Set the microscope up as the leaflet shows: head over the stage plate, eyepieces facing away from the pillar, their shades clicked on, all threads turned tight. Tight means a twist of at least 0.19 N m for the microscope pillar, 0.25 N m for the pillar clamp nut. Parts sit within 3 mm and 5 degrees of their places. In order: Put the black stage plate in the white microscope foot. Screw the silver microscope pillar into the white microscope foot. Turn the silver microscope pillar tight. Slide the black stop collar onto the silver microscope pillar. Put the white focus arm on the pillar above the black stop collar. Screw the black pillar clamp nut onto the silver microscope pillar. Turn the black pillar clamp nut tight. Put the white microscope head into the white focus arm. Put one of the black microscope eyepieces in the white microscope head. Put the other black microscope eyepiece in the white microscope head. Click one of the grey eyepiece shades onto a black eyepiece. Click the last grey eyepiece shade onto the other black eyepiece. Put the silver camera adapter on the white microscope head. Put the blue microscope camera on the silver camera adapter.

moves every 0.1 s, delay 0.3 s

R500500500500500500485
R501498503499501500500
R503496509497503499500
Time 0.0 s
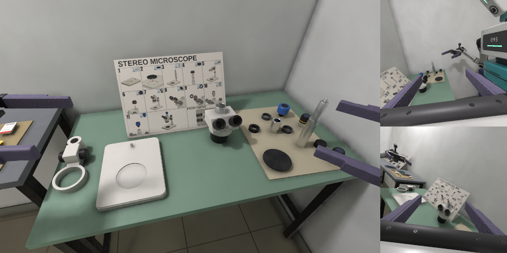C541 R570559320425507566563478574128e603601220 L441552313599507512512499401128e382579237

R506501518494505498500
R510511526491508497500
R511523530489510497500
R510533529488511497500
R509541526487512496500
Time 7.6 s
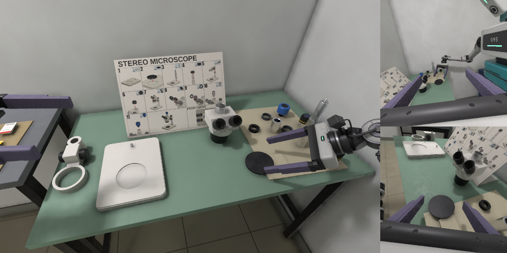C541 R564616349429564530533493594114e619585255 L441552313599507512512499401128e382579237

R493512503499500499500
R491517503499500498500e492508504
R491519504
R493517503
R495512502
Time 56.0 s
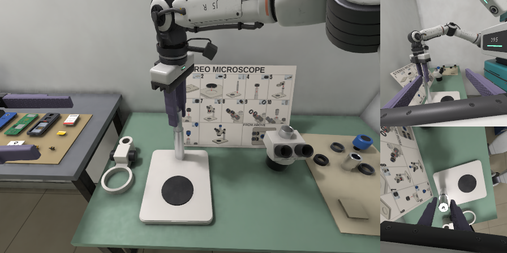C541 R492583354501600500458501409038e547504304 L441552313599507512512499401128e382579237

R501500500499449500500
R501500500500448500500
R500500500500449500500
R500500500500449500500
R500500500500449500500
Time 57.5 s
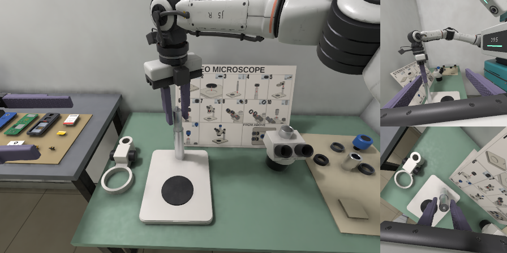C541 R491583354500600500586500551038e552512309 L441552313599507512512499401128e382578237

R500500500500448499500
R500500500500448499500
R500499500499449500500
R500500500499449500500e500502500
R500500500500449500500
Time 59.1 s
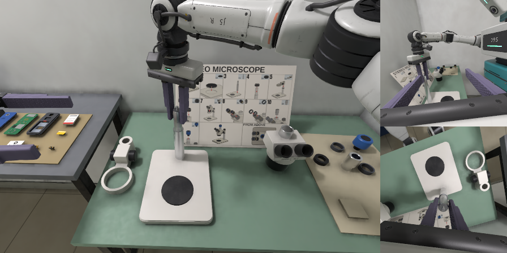C541 R492583354500600500412500547024e553517311 L441552313599507512512499401128e382578237

R500500500500522500500
R499500500500541500500
R499500500500549500500
R500500500500551500500
R500500500500551500500
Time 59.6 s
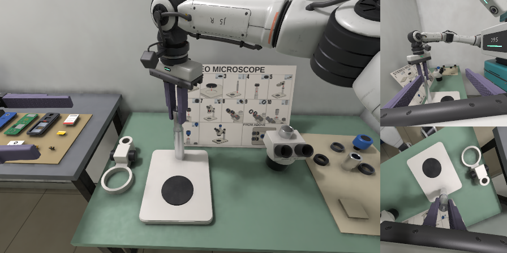C541 R492583354500600500425500566024e553517310 L441552313599507512512499401128e382578237

R500500500500551500500e498492498
R499500500500551500500
R499500500500551500500
R500500500500551500500
R500500500500551500500
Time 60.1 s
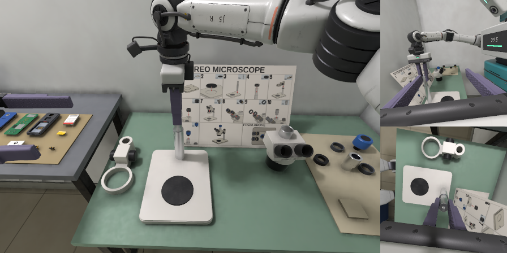C541 R492583354500600500511500599024e553515310 L441552313599507512512499401128e382579237

R500500500501552500500
R499500500501552500500
R499500500500551500500
R500500500501551500500
R500500500501551500500e496491497
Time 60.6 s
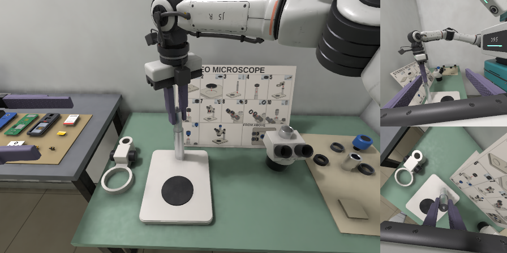C541 R492583354500600500583500556024e552513309 L441552313599507512512499401128e382579237

R500500500500551500500
R500500500500551500500
R499500500500551499500
R499500500500551499500
R500500500500552499500
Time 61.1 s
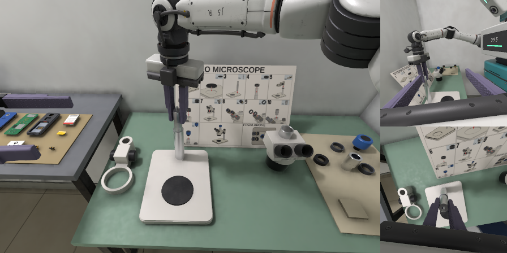C541 R492583354500600500589500455024e551509308 L441552313599507512512499401128e382579237

R500500500500552499500
R500500500500552499500
R500500500500553500500e493491495
R500500500500549500500
R500500500500532500500
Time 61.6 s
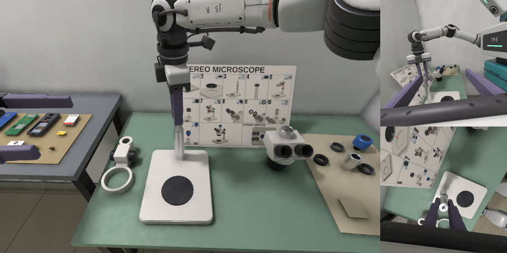C541 R492583354500600500515500401025e549506306 L441552313599507512512499401128e382579237

hold
hold
hold
R500500500500501500517
hold
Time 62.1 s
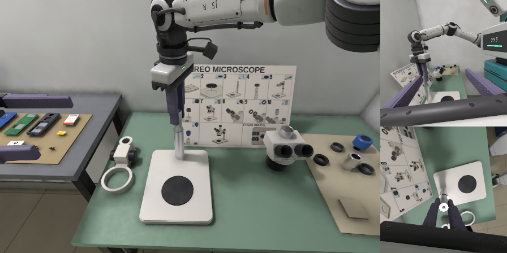C541 R491583354500600500460500408024e546503304 L441552313599507512512499401128e382579237

hold
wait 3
R500496500
R500489500
R500479500
R500469500
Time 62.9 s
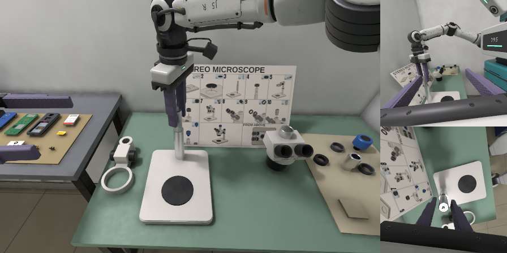C541 R492583354500600500459500409042e546503304 L441552313599507512512499401128e382579237

R504463500
R511461499
R523464499500499499521
R536470499500498498500
R546478499499496497500
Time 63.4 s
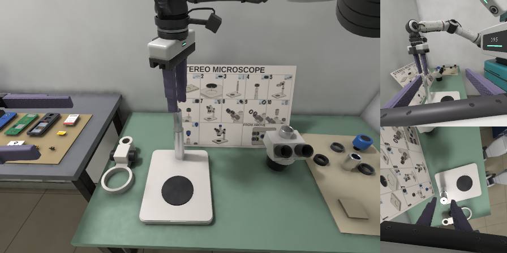C541 R493568354500600500459500409042e547499302 L441552313599507512512499401128e382579237

R552486499499495497500
R554493499499494496500
R554498499499494496500
R554503500499494496500
R554507500499494496500e537504495
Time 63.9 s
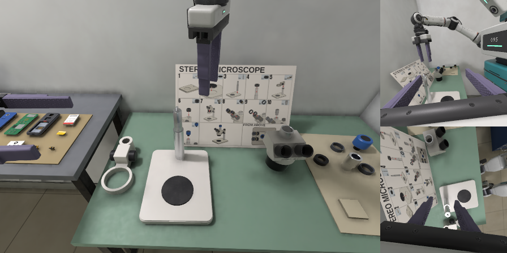C541 R515556353504600500465502406063e561491298 L441552313599507512512499401128e382579237

R553511499499494495500e536508495
R552514499499494495500e537512496
R551517499499495495500e536515496
R550521500499495496500e535519496
R549523500499494496500e534522495
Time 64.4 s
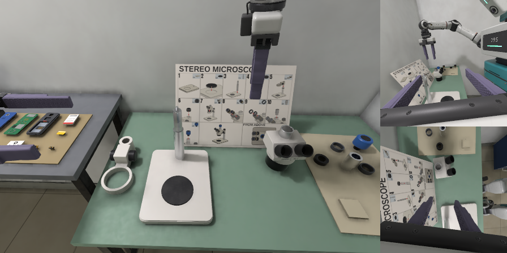C541 R542558353511599500476503403063e582491295 L441552313599507512512499401128e382579237

R548525500499494496500e531521493
R547527499499494496500e529523493
R546529499499494495500e527523492
R544530500500494495500e525524492
R542532500500494496500e523524492
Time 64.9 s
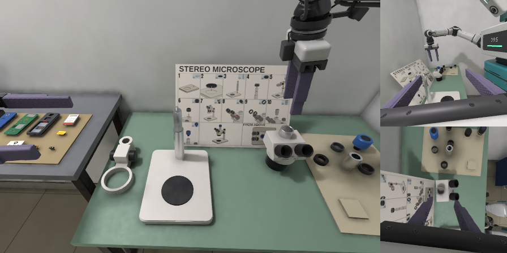C541 R572571353519598500488503401063e601501292 L441552313599507512512499401128e382578237

R541534500499494496500e520523491
R540536501500494496500e518525492
R538538500500494496500e516524492
R536539500500494496500e513523493
R533540500500494496500e510522495
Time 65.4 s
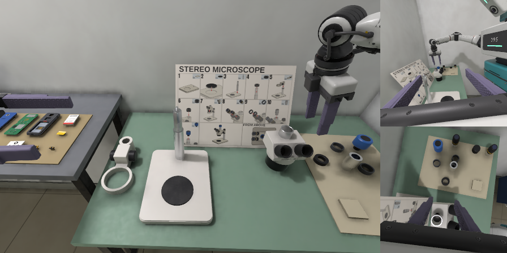C541 R595589353526597502499502400063e615514288 L441552313599507512512499401128e382578237

R530541501500495496500e507518496
R523535501500496497500
R514526500500497498500
R506515500500498498500
R502506500500499499500
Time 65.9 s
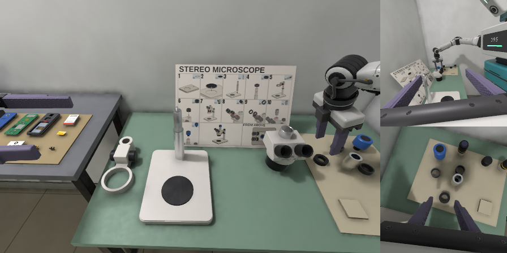C541 R613611353533594504510500401063e621527285 L441552313599507512512499401128e382579237

hold
hold
R502507499
R504515498
R504520498e502513499
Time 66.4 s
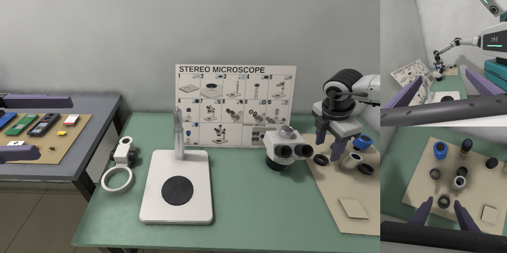C541 R616616353534594504513500401063e621529285 L441552313599507512512499401128e382579237

R504521499
R503518500
R501512501501500501500
R501506500
R501502500
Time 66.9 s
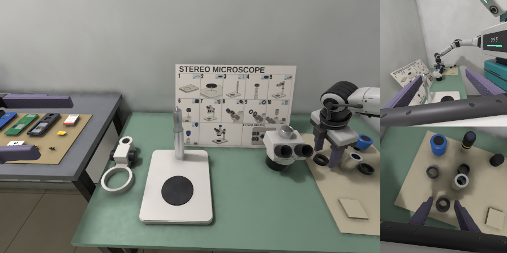C541 R618625353534594504512500401063e621534285 L441552313599507512512499401128e382579237

hold
R500500500500500500460
R500500500500500500460
R500500500500500500460
R500500500500500500460
R500500500500500500490
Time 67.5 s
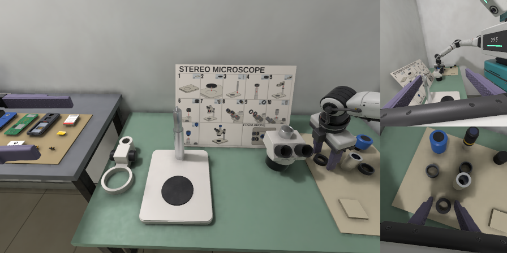C541 R618627353534594505512501401063e621535285 L441552313599507512512499401128e382579237

R500500500500500500490
R500500500500500500490
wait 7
R499501500
hold
hold
R499493500
R499483501
R496468506500498500500
R491457510500496500500
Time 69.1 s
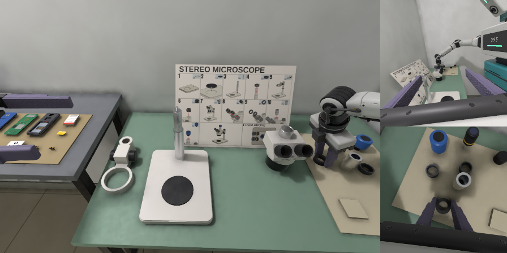C541 R618627353534594505512501401042e621535286 L441552313599507512512499401128e382579237

R484452515499492499500
R479453520499488499500e490483509
R473455523500485500500e487482512
R469458523500482500500e486482511
R465461522500481500500
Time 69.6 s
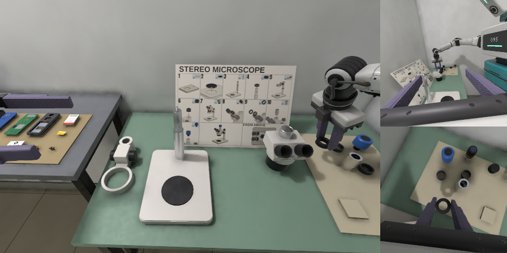C541 R613607358533594508522500402042e621530285 L441552313599507512512499401128e382579237

R462463521500481500500
R458465519500481500500
R456467516501481500500
R453470514501481500500
R452472511500481500500
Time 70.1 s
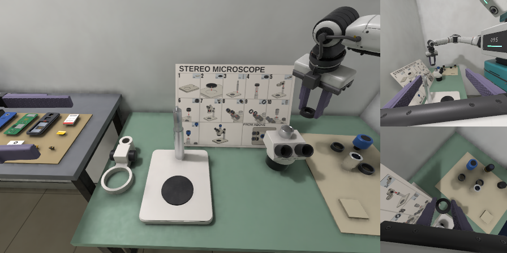C541 R594585370529594518553500415042e613520292 L441552313599507512512499401128e382578237

R450474509500481500500
R448477505500481500500
R446479502500481500500e478487508
R445481500500481501500e478487507
R445484497500481501500e478490507
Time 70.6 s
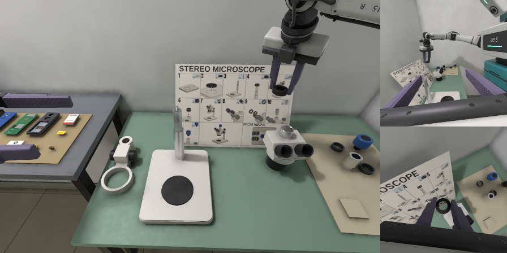C541 R568569376521594527580500440042e601513298 L441552313599507512512499401128e382578237

R445486493500481500500e478492506
R444488490500480500500e478493505
R444491488500480500500
R445494485500481501500
R445498482500481501500
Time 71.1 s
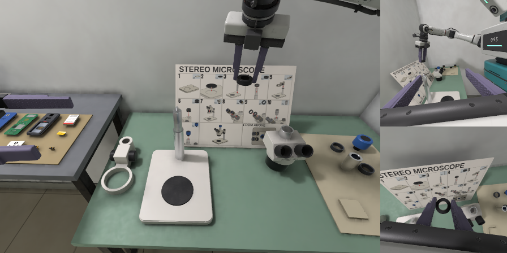C541 R538560374510594533596500472042e589508303 L441552313599507512512499401128e382579237

R446501480500481500500
R447505478500481500500
R450511477500481501500
R456516477500482501500
R471518484500486500500
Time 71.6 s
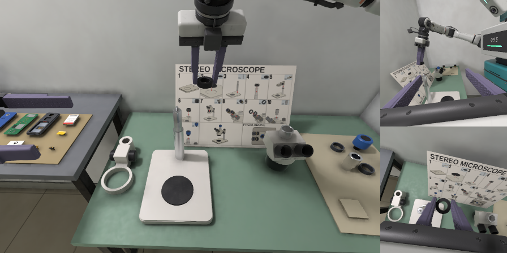C541 R508558364498594534600499508042e576506305 L441552313599507512512499401128e382578237

R485516491500491500500
R495510497
R499503500
R500500500
hold
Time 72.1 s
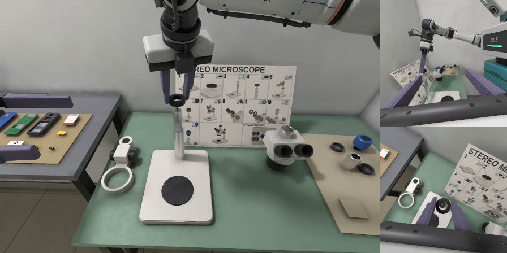C541 R491567356489594533594499534042e569509308 L441552313599507512512499401128e382578237

R500500500
R500504501
R500509501499500501500
R500513500
R500513500
R500510500e499499500
R500508500e499499500
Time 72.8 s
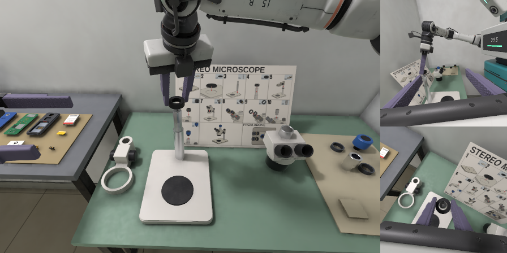C541 R491569356488594532594500533042e569510308 L441552313599507512512499401128e382578237

R500505500
R500504500
R500502500
R500501500
hold
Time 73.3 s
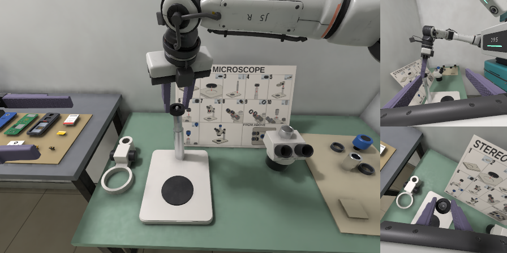C541 R491574356488594532594501533042e570512309 L441552313599507512512499401128e382578237

hold
R500507500
R500515500
R500522500
R500526500
R500526500
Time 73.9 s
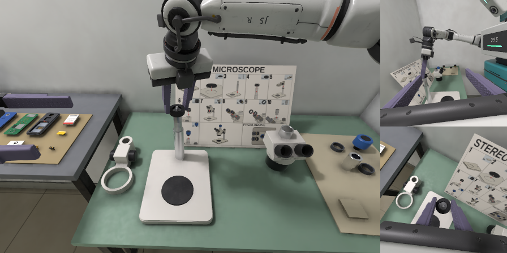C541 R491576356488594532594501533042e570512309 L441552313599507512512499401128e382578237

R500522500
R500515499
R500509499
hold
R500502500
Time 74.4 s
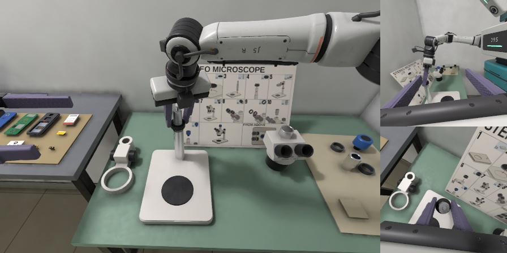C541 R491587356488594532594501533042e570518311 L441552313599507512512499401128e382578237

hold
hold
R500502500500500500518
hold
hold
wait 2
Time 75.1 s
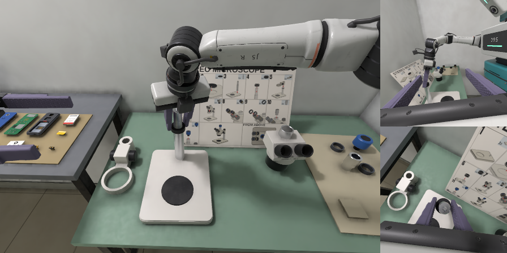C541 R491590356488594532594501533042e570519311 L441552313599507512512499401128e382579237

hold
R500496499 L502500499499499501475
R501490497 L505501497498497502500
R503481494 L511503494496493504500
R504472490 L517506492494489506500
R506464488 L521511494493487507500
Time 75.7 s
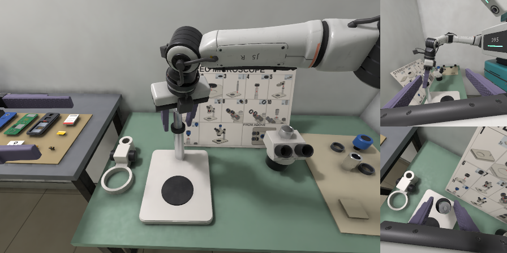C541 R491590355488594532594501533060e570519311 L441552312599508513513498401128e382578236

R509461489502501500500 L522516499492486508500
R518462494505502500500 L520521505491485508500
R530466502508504501500 L515524511491485508500
R540472509511505502500e539489484 L510526516491486508500
R545481514512506503500e543495482 L507527519491486508500
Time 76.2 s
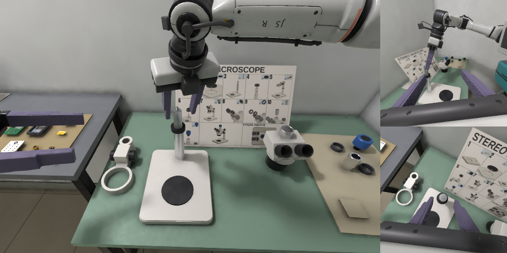C541 R495573350488593535595500533060e574512308 L452558311592523533536488407103e377576224

R548488518512506503500e543502481 L503527520492485508500
R548493520511506502500 L500527520492485509500
R548496521512506502500 L498527521491485509500
R548499522512506502500 L497526521491485508500
R547501522512506502500 L495526521491485508500
